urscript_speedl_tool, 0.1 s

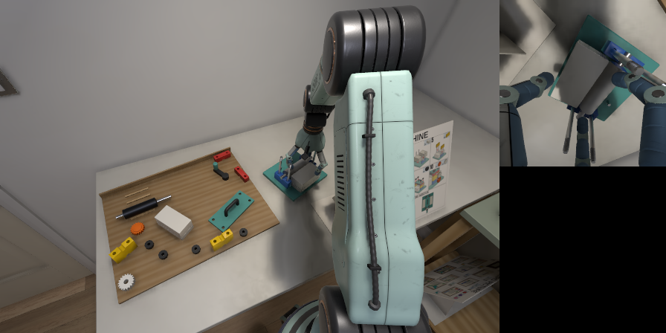R 194 622 574, 3 100 -2, -63 3 77, 84, tips 0 -50 147, 43 25 147, -44 25 147. Base. Head -39 48. Camera 721, 0 74 67, 100 0 0

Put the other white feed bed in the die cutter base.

speedl(in_tool([0.005, 0.000, -0.212, 0.00, 0.00, 0.00]), a=5)
rq_move(104)
set_thumb([0.000, 0.000, 0.000])
set_index([0.000, 0.000, 0.000])
set_middle([0.000, 0.000, 0.000])
set_base([0.000, 0.000, 0.00])
set_head([0.00, 0.00])
